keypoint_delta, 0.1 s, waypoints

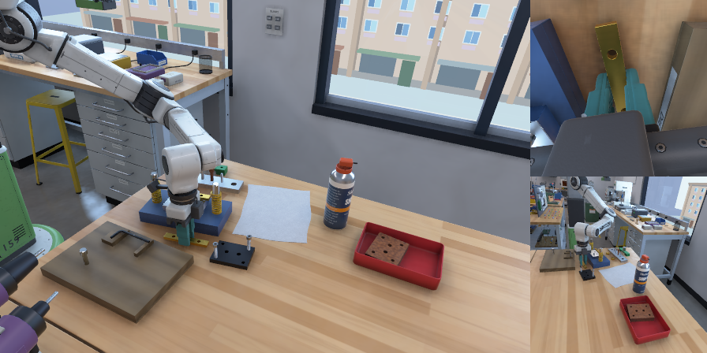R -178 649 761, 0 100 0, -24 0 -97, 17. Base. Camera 667, 2 51 86, 100 -4 0

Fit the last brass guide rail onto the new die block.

R493446528499499492502499508 B500500500
